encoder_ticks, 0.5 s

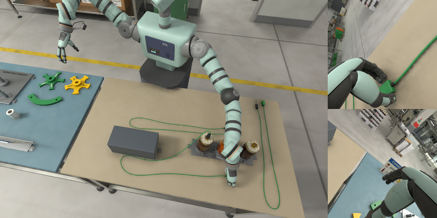R joints 24 126 -1 116 128 -67 52, 420 -359 317, 0 0 -100, 100 0 0, 81, tips 13 -10 103, 18 89 104, 3 90 105. L joints 48 61 -26 50 67 -79 41, 560 606 17, -23 12 -96, -86 -50 14, 34, tips 13 -16 104, 18 -63 105, 4 -63 105. Torso joints 261. Base. Camera 866 378 916, -50 -22 -84, -43 90 1
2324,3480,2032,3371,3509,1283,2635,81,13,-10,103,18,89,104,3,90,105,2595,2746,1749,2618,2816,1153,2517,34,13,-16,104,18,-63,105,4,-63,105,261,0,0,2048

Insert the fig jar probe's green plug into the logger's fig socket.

2324,3481,2033,3371,3509,1283,2635,81,13,-10,103,18,89,104,3,90,105,2595,2745,1749,2616,2817,1153,2516,21,13,-20,105,18,-55,105,4,-53,105,261,0,0,2048
